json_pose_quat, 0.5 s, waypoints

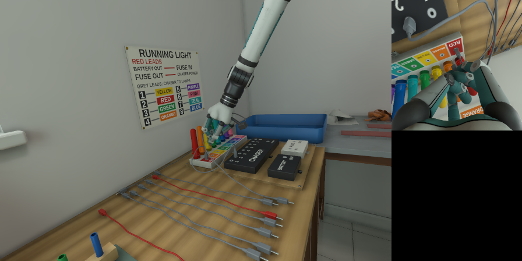R 681 -74 105, 48 19 -86, 81 28 51, 18, tips 0 29 99, 11 -1 142, 6 -9 116, -6 -10 116, -12 -2 143. Base. Camera 308 489 319, 59 -77 -24, -80 -58 -13
{"arm": {"position": [0.681, -0.074, 0.105], "rotation": [0.145, 0.556, 0.787, 0.223], "gripper": 0.018, "thumb": [0.000, 0.029, 0.099], "index": [0.011, -0.001, 0.142], "middle": [0.006, -0.009, 0.116], "ring": [-0.006, -0.010, 0.116], "little": [-0.012, -0.002, 0.143]}, "base": [0.000, 0.000, 0.000]}

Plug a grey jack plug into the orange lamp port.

{"arm": {"position": [0.689, -0.093, 0.074], "rotation": [0.151, 0.571, 0.775, 0.226], "gripper": 0.019, "thumb": [0.000, 0.028, 0.100], "index": [-0.002, 0.000, 0.134], "middle": [-0.005, -0.011, 0.106], "ring": [0.006, -0.011, 0.105], "little": [0.001, 0.001, 0.135]}}
